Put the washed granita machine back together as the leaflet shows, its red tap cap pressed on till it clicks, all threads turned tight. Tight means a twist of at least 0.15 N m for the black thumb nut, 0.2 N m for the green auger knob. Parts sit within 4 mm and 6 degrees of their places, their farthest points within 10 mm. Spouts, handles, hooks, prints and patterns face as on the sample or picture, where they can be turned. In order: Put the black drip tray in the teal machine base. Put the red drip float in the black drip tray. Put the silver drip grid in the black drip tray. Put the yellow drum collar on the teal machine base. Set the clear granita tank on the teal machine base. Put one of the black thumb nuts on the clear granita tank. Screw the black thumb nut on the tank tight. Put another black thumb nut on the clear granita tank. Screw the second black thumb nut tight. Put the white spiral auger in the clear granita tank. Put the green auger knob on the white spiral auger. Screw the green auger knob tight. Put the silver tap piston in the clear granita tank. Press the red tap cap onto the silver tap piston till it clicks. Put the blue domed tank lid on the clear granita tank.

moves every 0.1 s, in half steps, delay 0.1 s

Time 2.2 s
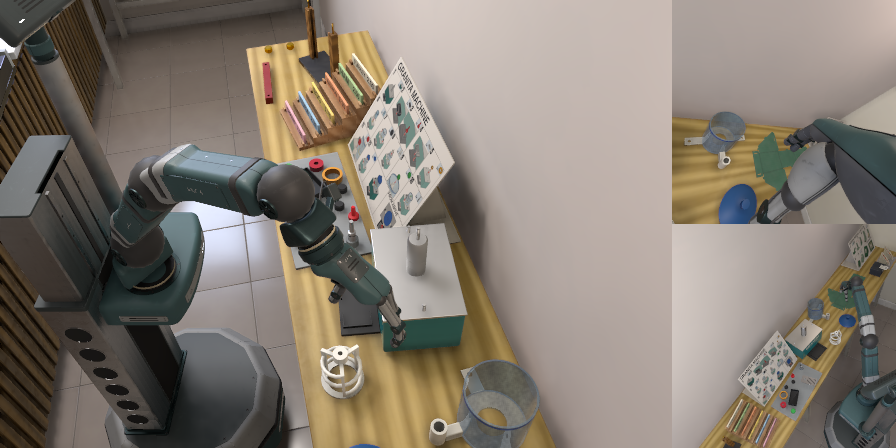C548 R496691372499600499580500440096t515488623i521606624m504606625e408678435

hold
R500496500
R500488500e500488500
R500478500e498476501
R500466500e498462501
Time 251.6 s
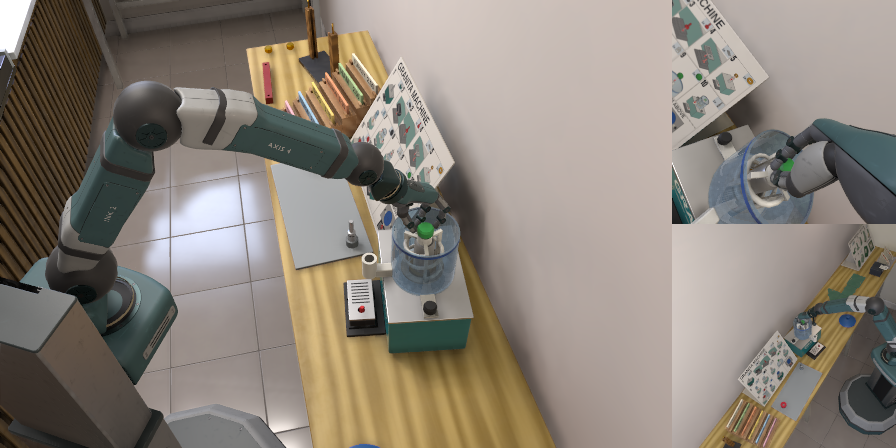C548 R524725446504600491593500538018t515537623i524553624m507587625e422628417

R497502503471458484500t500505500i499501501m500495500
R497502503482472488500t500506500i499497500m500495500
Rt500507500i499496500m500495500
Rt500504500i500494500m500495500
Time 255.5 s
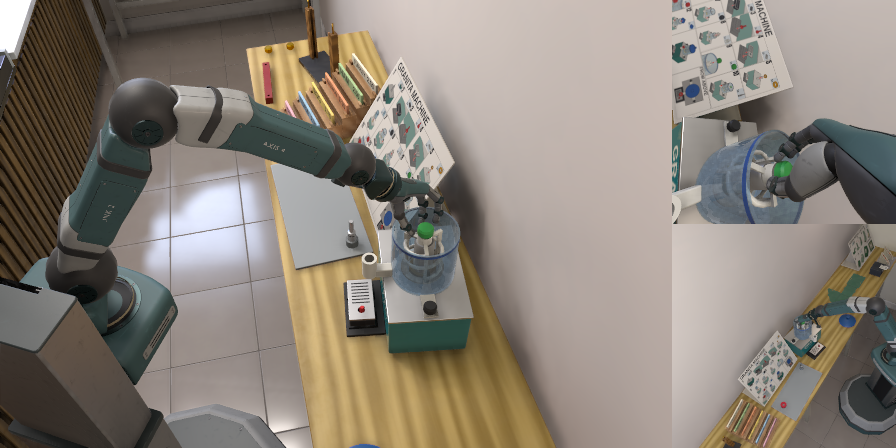C548 R524725447519595476579500562031t515531625i524566626m506588625e421628418

Rt500504500i500494500m500495500
Rt500504500i500495500m500495500
Rt500504500i499495500m500495500
Rt500504500i499494500m500495500
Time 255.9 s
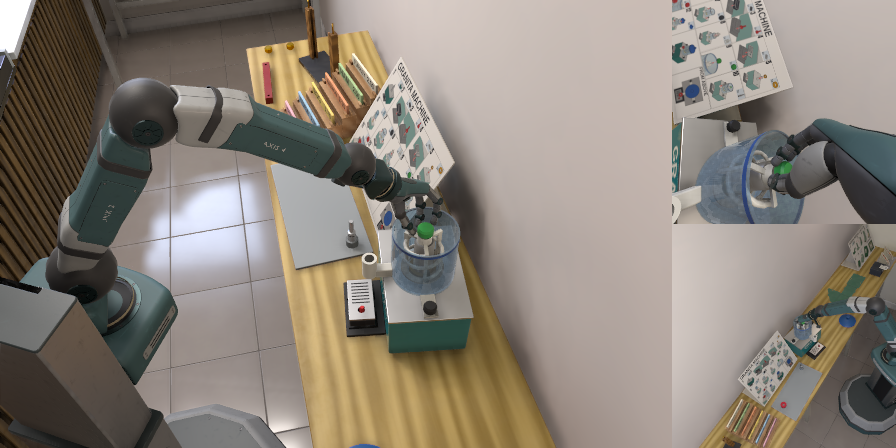C548 R524725447519595476579500561020t515535625i524558626m506582625e421628418

R499500498501502502500t500504500i499494500m500495500
R501500497507512506500t500505500m500495500
R503500497515522511500t500506498i499495498m500497499
R505500496518528512500t502520491i498490495m500489497
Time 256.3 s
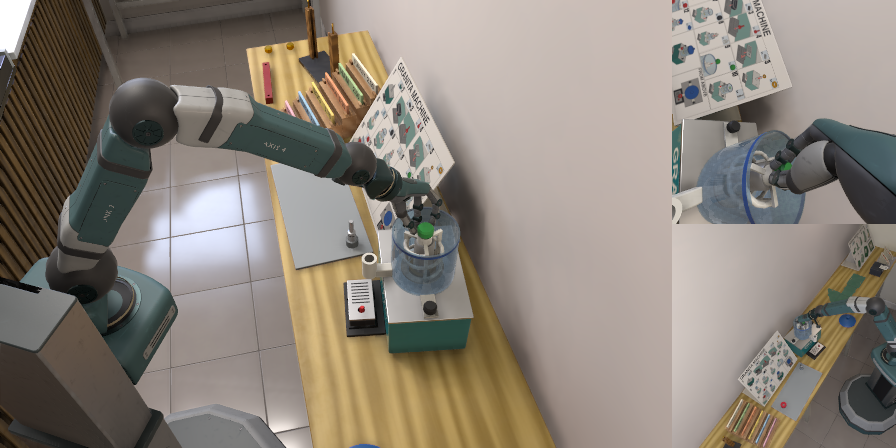C548 R524725447515596479582500557012t515539625i524552626m506578626e422628418

R504500494520530511500t504532483i496485492m499483494
R503500492520532511500t504533480i495484491m499481494
R502500490519530509500t504531482
R503498488513520505500
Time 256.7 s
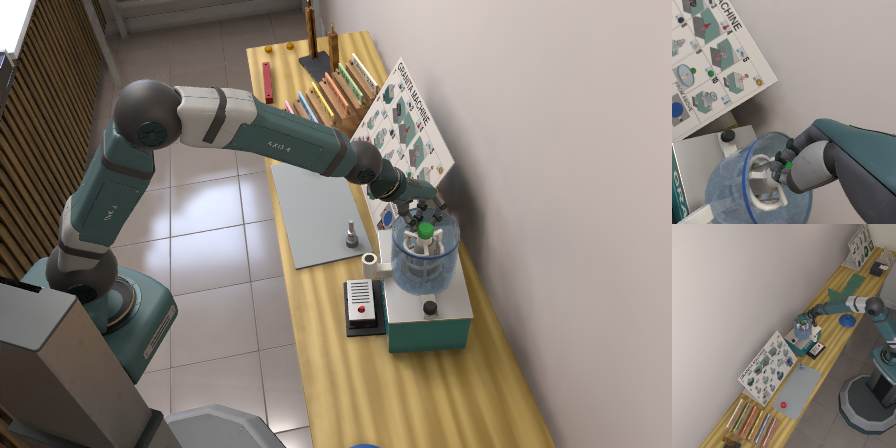C548 R524725448504599490592500539003t515545622i524549624m507577624e423629417

Ri495486493
hold
hold
Rt506529483i496485492
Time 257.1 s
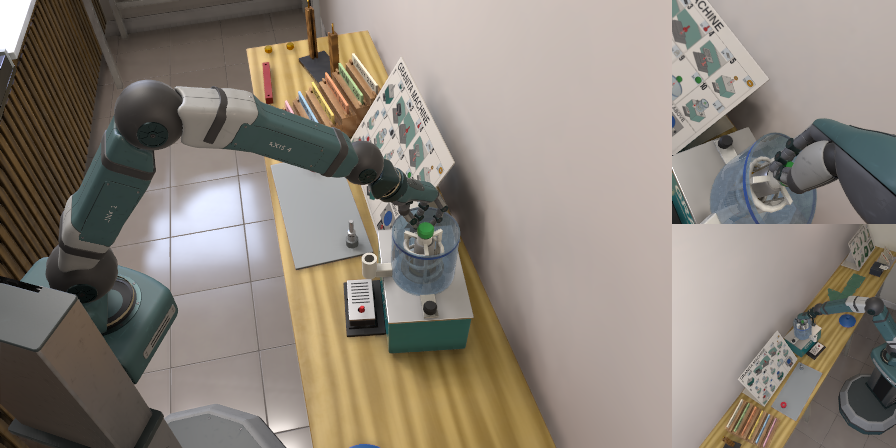C548 R524725448503600494594499534002t514546622i523549624m508577624e423629417

hold
Ri496484492
hold
Rt504522488i497488494m498486497
Rt501508497i498496498m499495499
R501498487t500499500i500502500m500501500
Rt500497500i501503500m500503500
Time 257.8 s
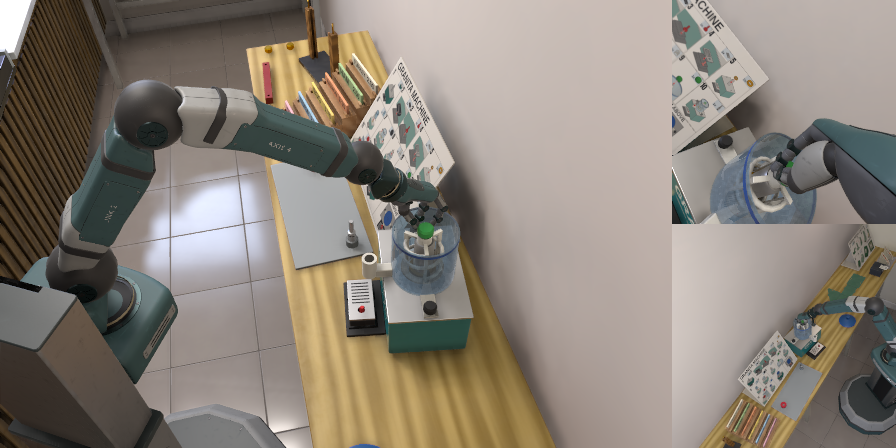C548 R524725448503600494594499534005t514545622i522550625m508578624e423629417

R502498488498498501500t500496500i500504500m500504500
R501498491488484497500t500477501i501521501m499512500
R498498496478468490500t500473500i501519500m498513500
R499498498471458484500t500477501i501519500m498510501
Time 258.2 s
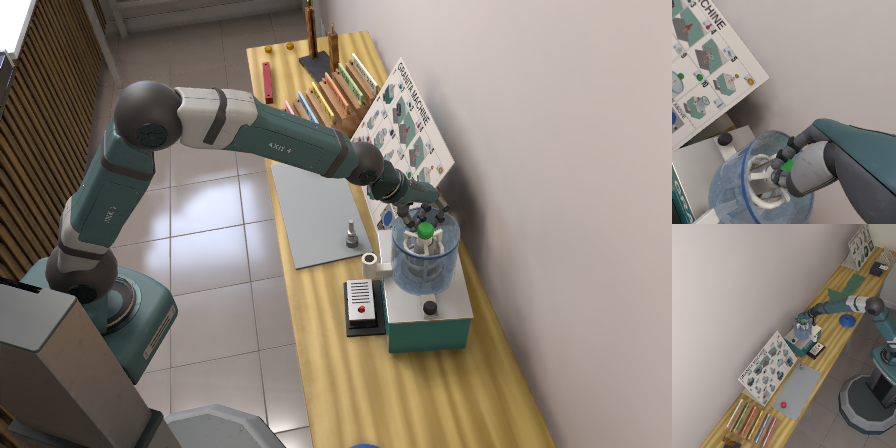C548 R524725447505599489591500541025t515533623i523560625m508587625e422628417

R498502501471458484500t500502501i501498500m499496501
R499502503482472488500t500506501i500497500m500495500
Rm500495500
R500502500t500505500i499495500m500495500
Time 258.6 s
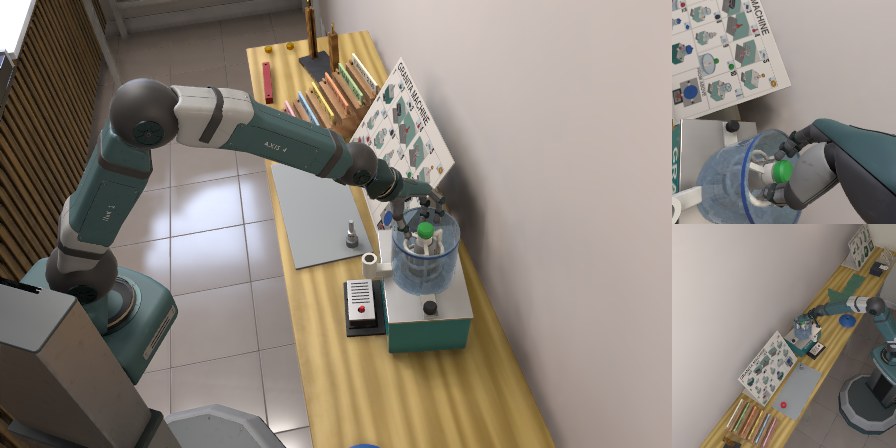C548 R524725446518595476579500561039t515524625i524567625m506589626e421628418

Ri500496500m500495500
R498500501500500500500i500496500m500495500
Rt500504500i500495500m500495500
R500500500t500504500m500495500
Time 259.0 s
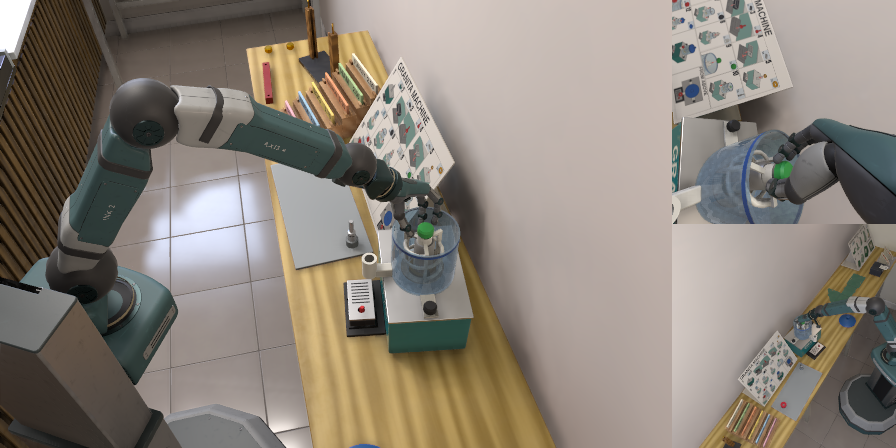C548 R524725447519595476579500561030t515528625i524563625m506583625e421628418

Ri500495500m500495500
Rt500504500i500495500m500495500
Rt500490500i500508500m500493500
Rt500488500i501516499m500495500
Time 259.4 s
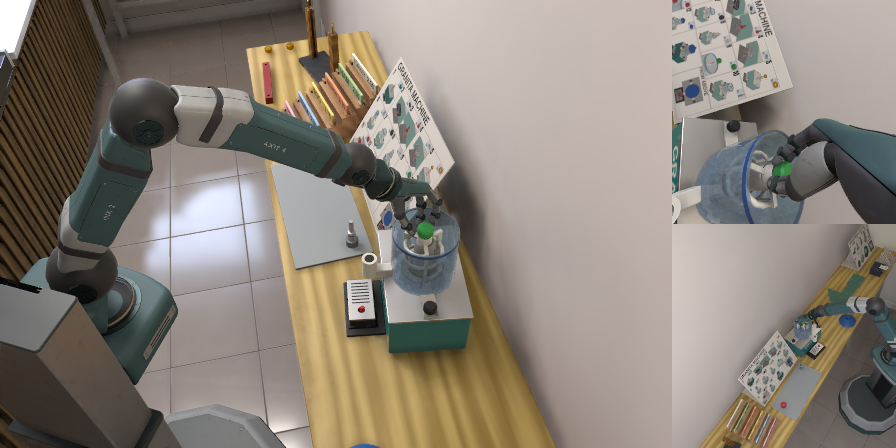C548 R524725447519595476579500562021t515532625i524558626m506578625e421628418

Ri501521499m500495500
Ri500510500m500495499
Ri499502500m500495499
Rm500494499
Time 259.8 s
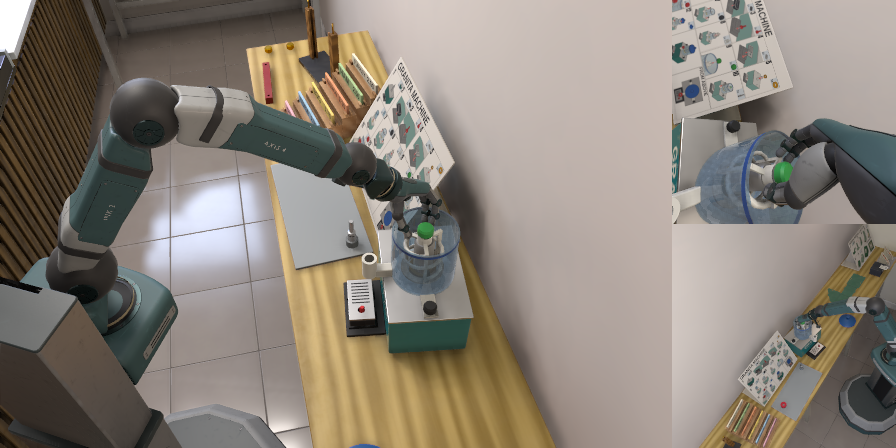C548 R524725447519595476579500562040t515521625i525576625m507576626e421628418

hold
Ri500499500m500494498
Rm499493498
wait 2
R499496498506506498500m500493498
R503494497513514495500
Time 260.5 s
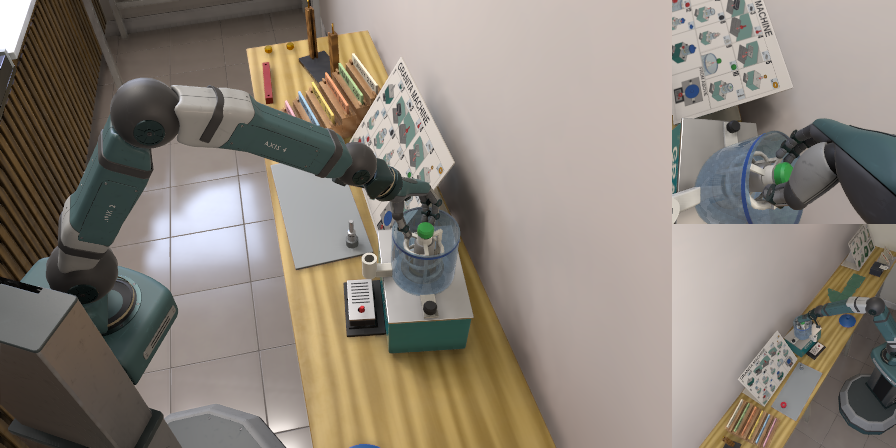C548 R524725447519595477580499561039t515520624i524574625m506575626e421628418

R506490498522522491500m500493498
R508486499528526488500m499493498
R507486497526524489500
R506492498520518491500
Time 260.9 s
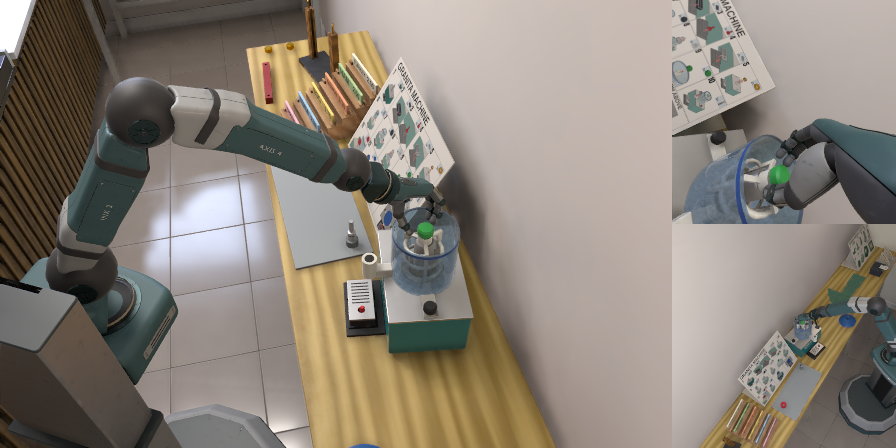C548 R526723447523597490587484546036t515520624i524574625m506569624e420627417

Rm500502501
Rm500505501
hold
hold
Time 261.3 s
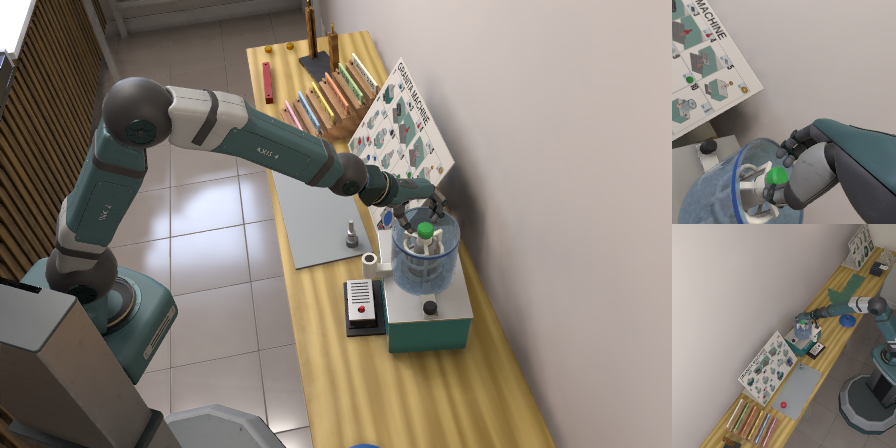C548 R526723448525597494589480542037t515520625i524574625m506572625e420626417

R500500500
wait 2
R500500511500498500500
R501500523500496500500
R505500528
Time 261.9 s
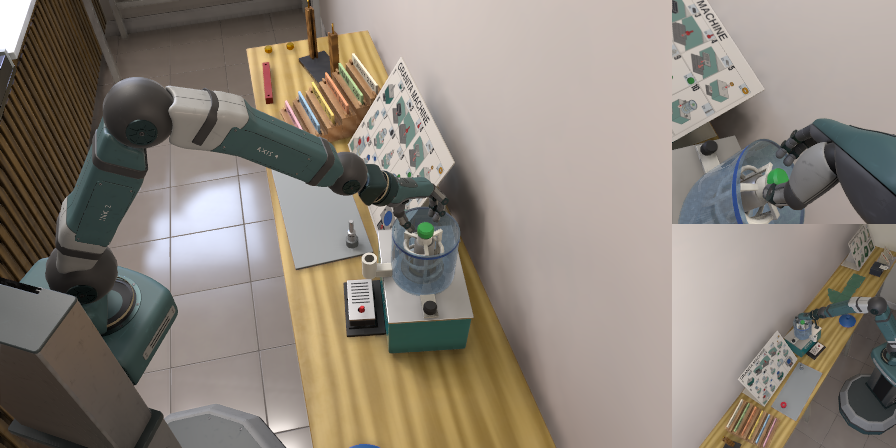C548 R527723449525597494588480542038t515521625i524574625m506573625e420627417

R515498524500498500500
R523498514
R526500504
R525500493500502500500
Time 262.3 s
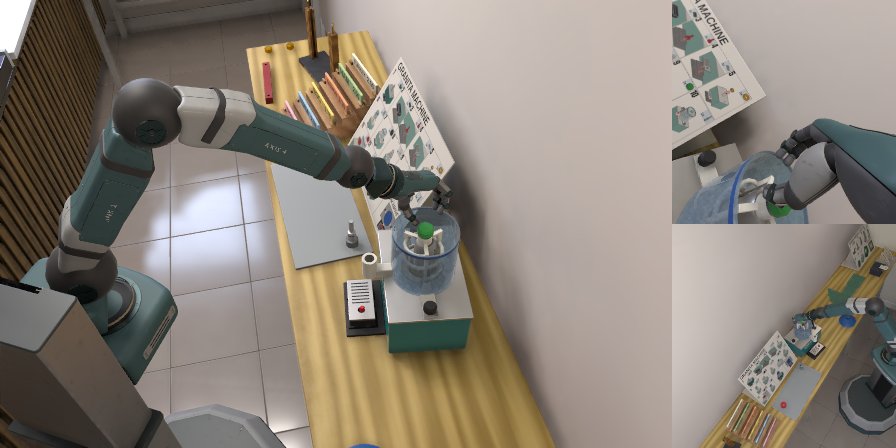C548 R530723453524597494588481544038t515521625i524574625m506573625e422628419

R522500484500504500500
R516500476500506500500
R507500471t494502499
R497500467499504498500
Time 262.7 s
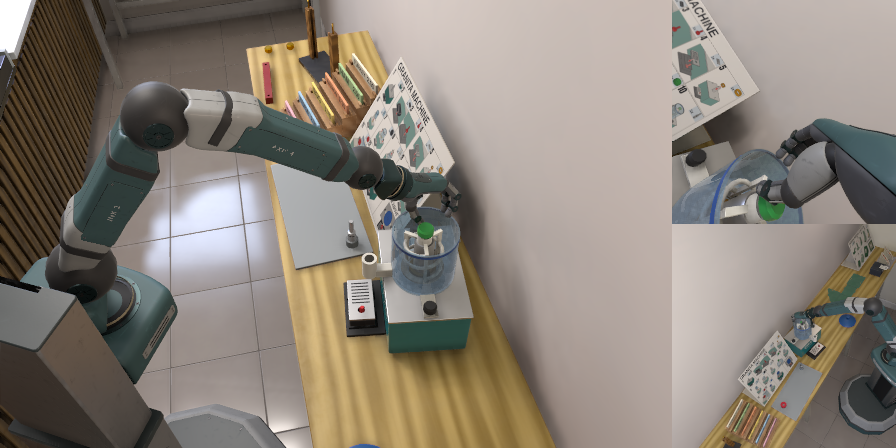C548 R533722450524597494589481541039t526520624i524574625m506573625e424630418

R489502468499504498500t485500500
R481502476t481496501
R476502484t474492501
R474506496498496501500t471489501
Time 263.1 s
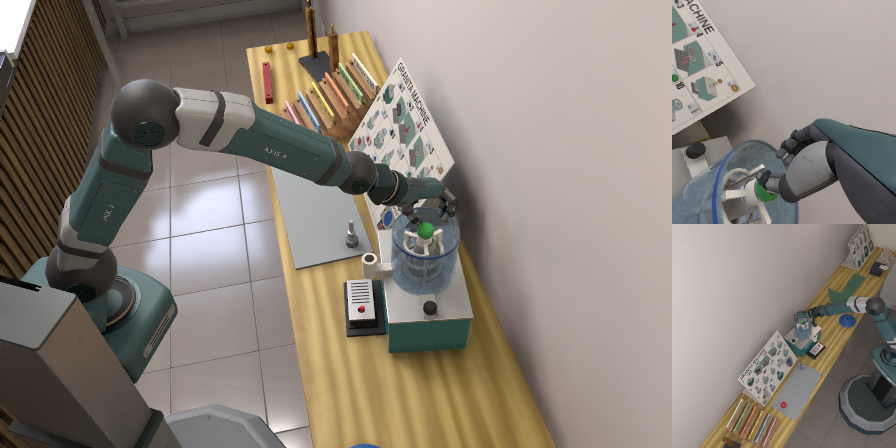C548 R529722446524597494590480539033t529525623i524574625m506573625e421627416

R481506510498494501500t473491500
R487504530497494499500t491497500
R491500534499494498500t506501501
R503500532500494500500t511503501
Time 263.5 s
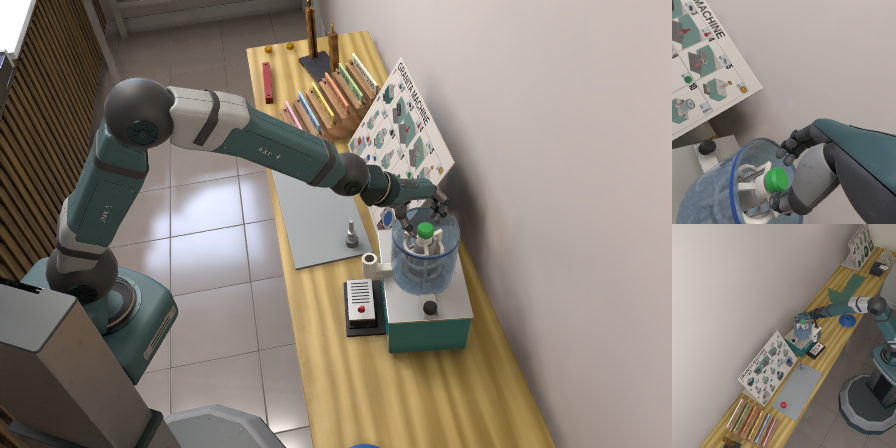C548 R527722449525597494588480542041t505517624i524574625m506573625e420627417

R515500526
R524500516
R524500505t502501500
R524500490500502500500
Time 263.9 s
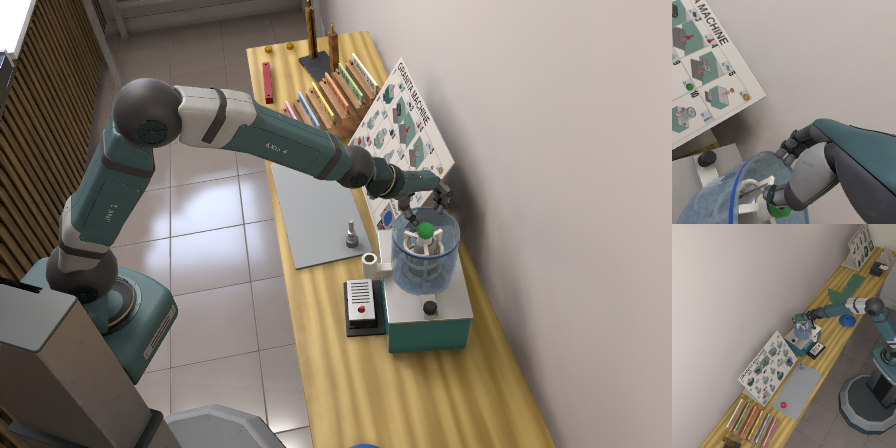C548 R530723453524597494588481544038t514520624i524574625m506573625e422628419

R523498482500504500500
R516500476500504500500
R507500471499504498500t494501500
R497500467499504498500t490500500
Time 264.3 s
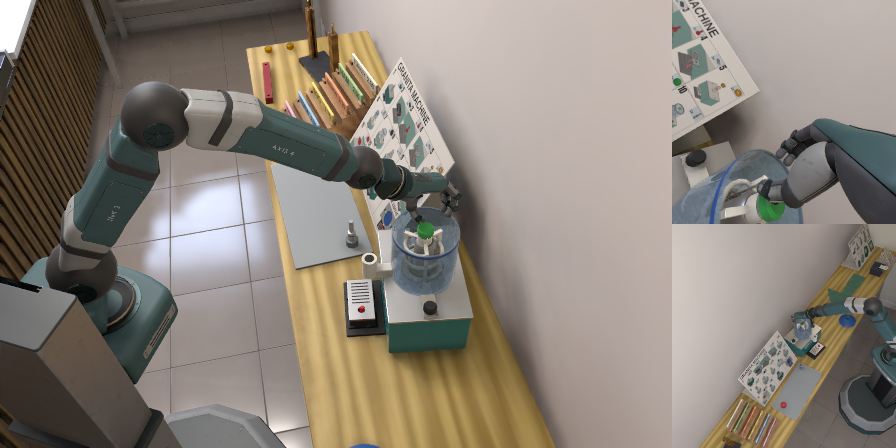C548 R533722450524597494589481541036t527522624i524574625m506573625e424630418

R489502468500504500500t485498500
R481502476t481495501
R476502484t475494501
R478500500499496498500t478501499
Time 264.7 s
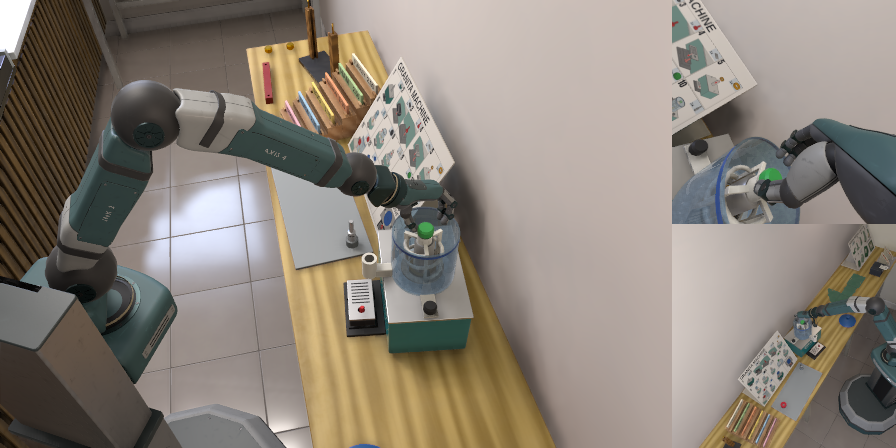C548 R530722445524597493590481539042t521516625i524574625m506573625e422628416

R479502518t489503498
R484500520500496500500t503502500
R492498508t508501500
R498500501t508501501
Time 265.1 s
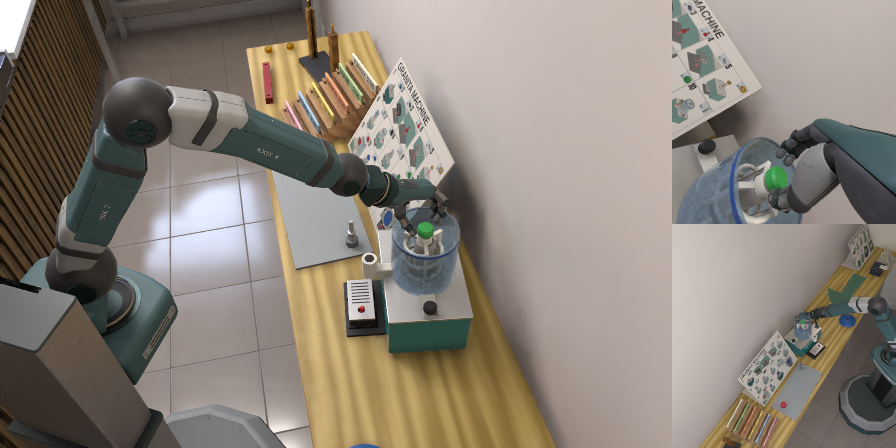C548 R527722447524597494589480541039t510520624i524574625m506573625e420626416

hold
Rt502500500
Rt501500500
hold
hold
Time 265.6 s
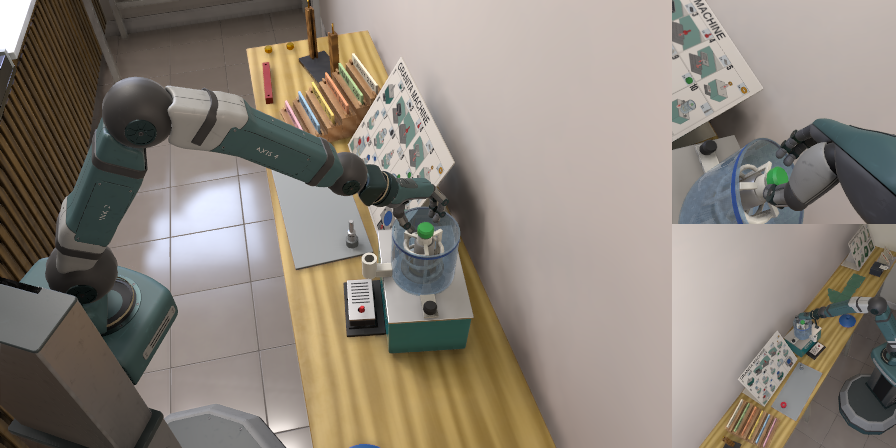C548 R527722448524597494589480541038t515520624i524574625m506573625e420626417

R491500495
R483498492498500501500t500504500i500496500m500496500
R487490495494496501500
R496480502486488504500t500504500i500496500
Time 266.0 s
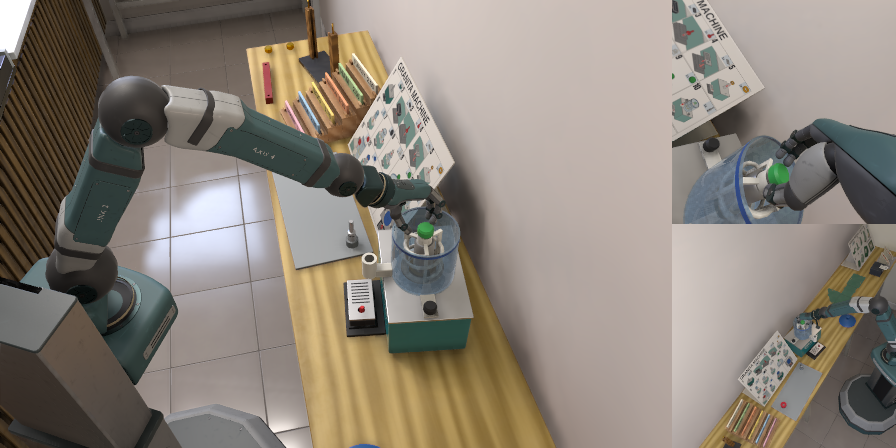C548 R524722447524597493589481541035t515522624i524572625m506572625e418626416

R499472509469470509500t500504500i500496500m500502500
R502470514452452514500i500496500
R498476516444438517500t500501500i499500500m500499500
R497486514443432520500t501505499i500499500m500494499
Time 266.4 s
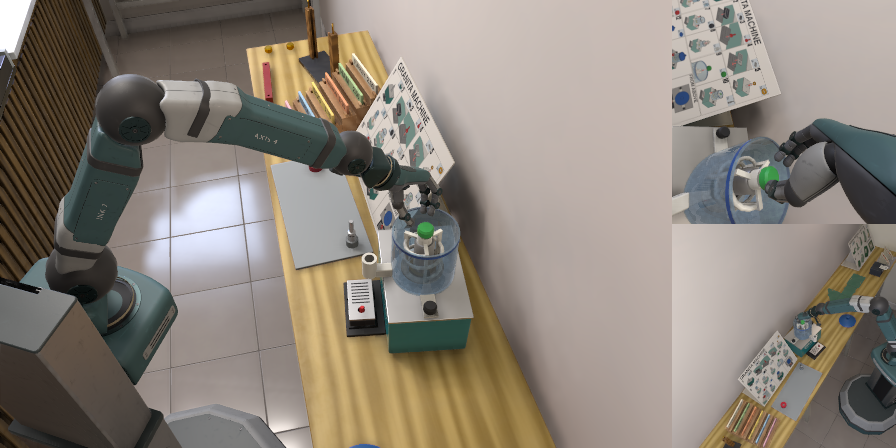C548 R524716448522593471572505569028t515526624i524567625m506572625e419626418

R495492513444426522500t500502500i500499500m500496500
R494498511448422522500t500499500i501501500
R492504508451418523500t500503500i500498500m501500500
R491506504456416525500t500500501i500499500m500498500
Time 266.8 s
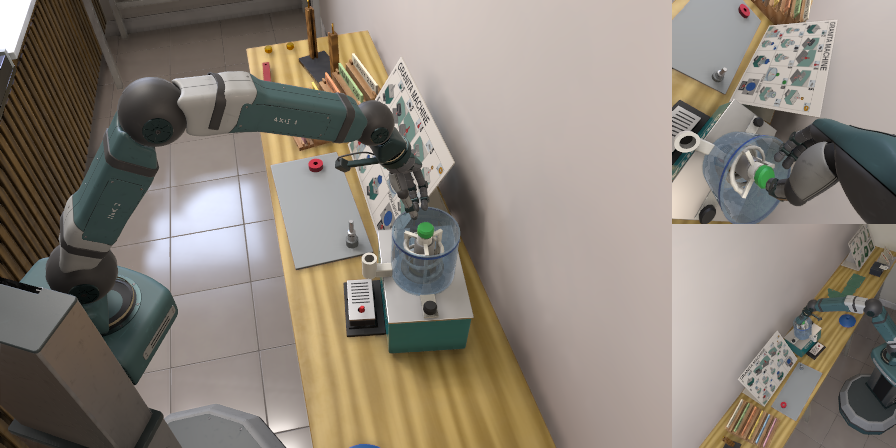C548 R523715449531582451523543587025t515528624i524567625m506568625e425631422

R489510500460414528500t500504500i500498500
R490514498465412530500t500499500
R493524494471412530500
R494530492478416531500t500504500i500496500m500496500
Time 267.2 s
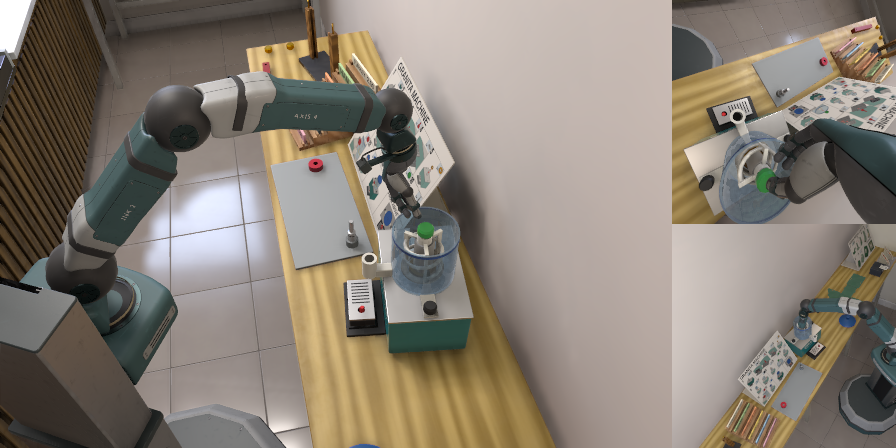C548 R522717449544577453469562572021t515530624i524565625m506566625e430636425

R497530493486440523500t500504500
R498526496493468514500i500496500m500496500
R499516498498492505500t500504500i500496500m500496500
R501510502499508503500i500496500m501497501
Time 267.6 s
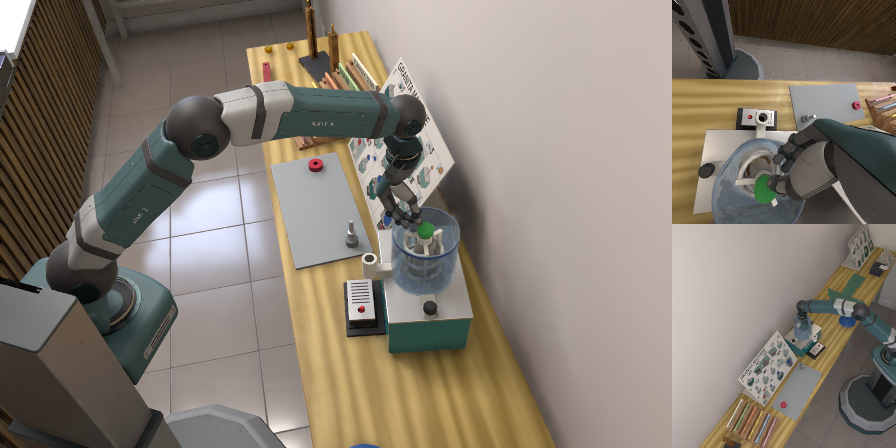C548 R521723449548580463437560549012t515533624i524561625m506558624e436643427

R507508506500540500500t500504500i500495500m501498501
R513506510500572500500t500504500i500495500m500498501
R518502512500596500500t500502500i500495500m500497501
R523504508500610500500t500499500i500495500m500496501
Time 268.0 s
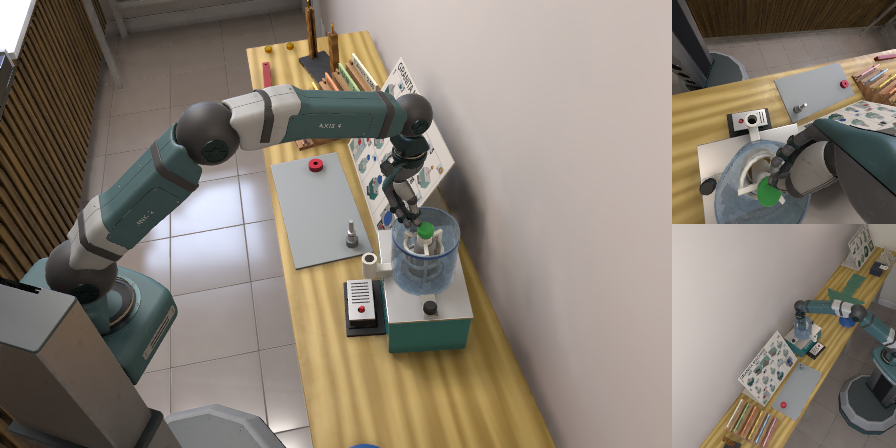C548 R523723450528580447463560571004t515536625i524555625m506555625e440649429

R525504502501616497500i500495500m500495500
R525504498501618497500t500504499i499499499m500500499
R525502493503618497500t501508498i499499499m500499498
R524502485504620494500
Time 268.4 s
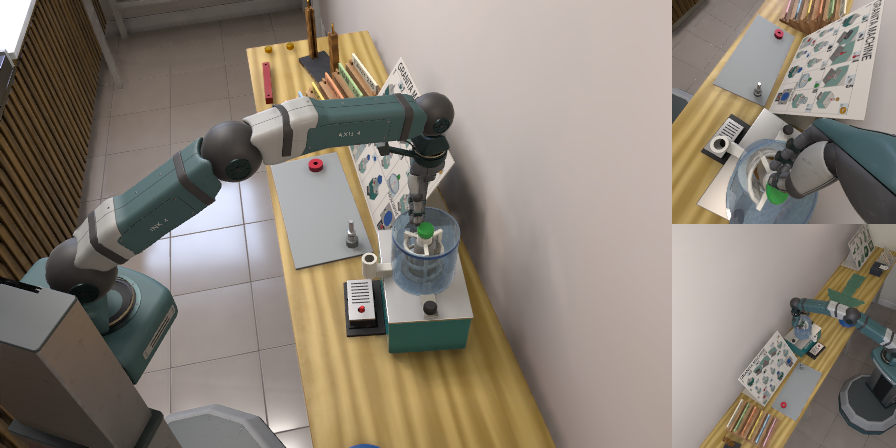C548 R525723451487580441518560578002t515536624i523551625m507555626e446657429

R523502477504620494500
R518504471506620498500
R516506465503620501500t501503499
R511506459502620506500t501503499i500499499m497491497
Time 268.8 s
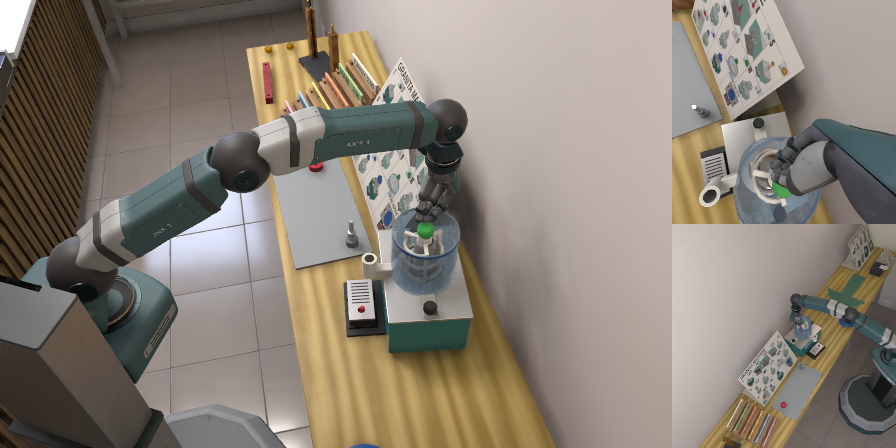C548 R527723451451582471572557540000t515542623i523552625m509561627e449661426

R504508453502620506500t501504499i500498499m496488496
R496510450501620506500t501505499
R485506454501620506500t501506498i499497499m497486496
R475506467500620504500t499507497
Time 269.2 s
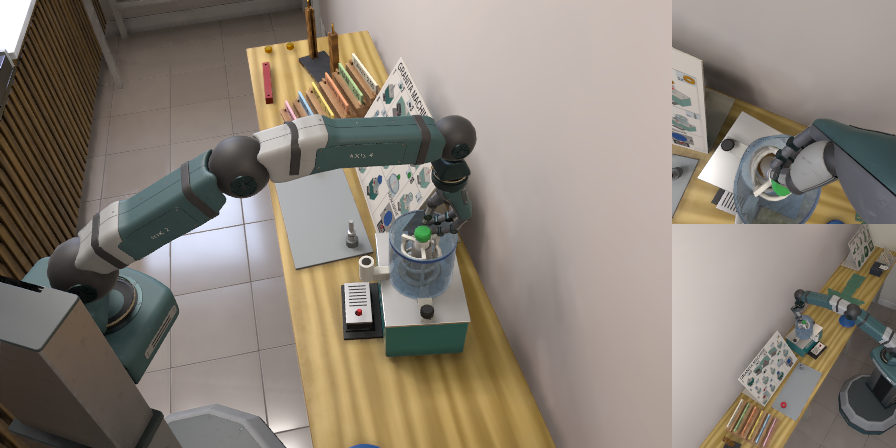C548 R530723446444581519577559476000t518543623i524553625m508562627e449658421

R470506480501620502500t498508497i499496498m498486495
R465506484501620502500t499509496i499495498
R459506491500618504500
R454506500500616504500
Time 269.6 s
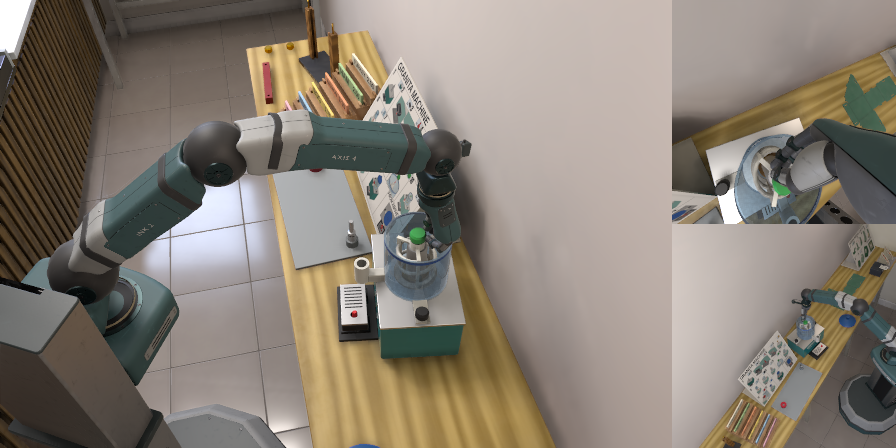C548 R529723442477580555534560428000t517544622i524552624m509563627e442647417

R454508509500612504500
R460504513500600504500
R472504512500564504500t501506498
hold
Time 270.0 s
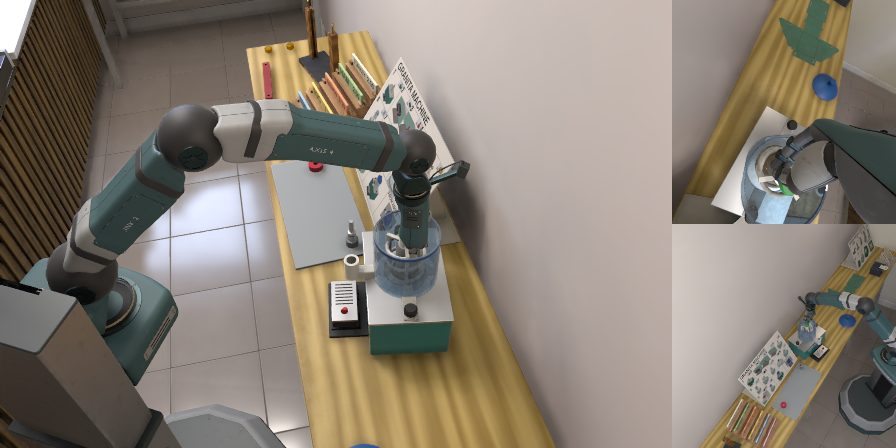C548 R524724442520579557475561424000t516545622i524553625m508558626e434638417

R489500509
R491500508
R491500508500502500500m498490496
hold
R491496508t501500499i499500499m499495497
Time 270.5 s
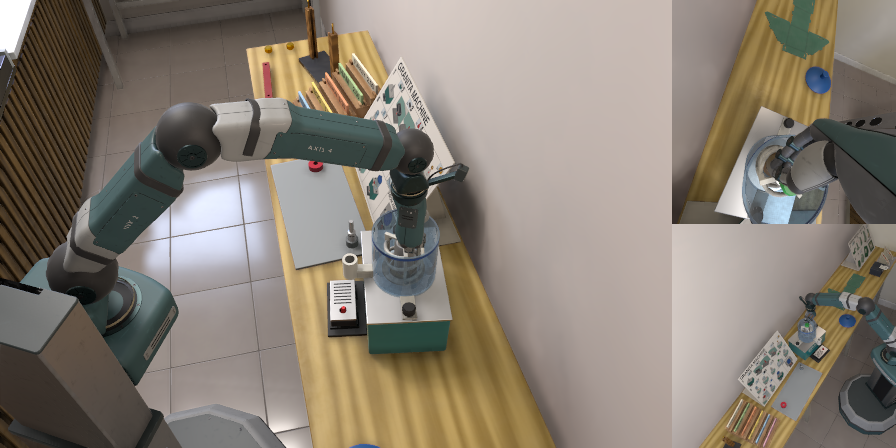C548 R524724442520580557474561425000t516545622i524553625m507557626e434638417

R491494510t500489502i500508501m499504499
Rt500481502i501512500m500510499
Ri500513501m499509499
R492500501m499507499
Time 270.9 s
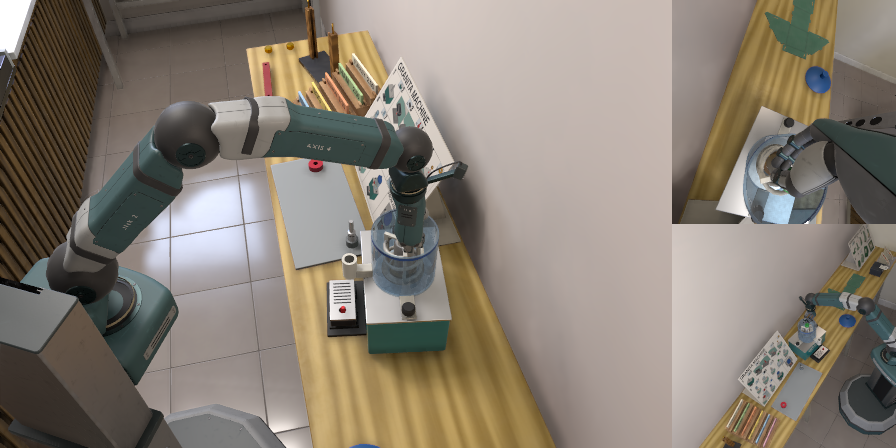C548 R524723443521580557474561425014t516534624i524561625m508564625e434638418

Rm498505500
R494500501m498504500
Rm498502500
Rm498500500
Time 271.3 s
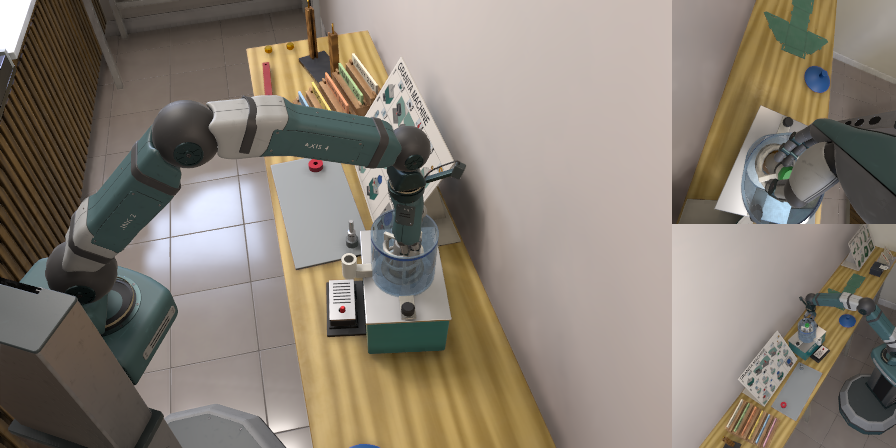C548 R523723443521580557474560425027t516527624i524567625m507570625e434638418

R498500501500502500500
Rm499499501
Rm500498500
Rt500499500m500501500
R499500503500498500500t500503500i500498500m501499500
R502500504500488500500t500508499i500495499m501497499
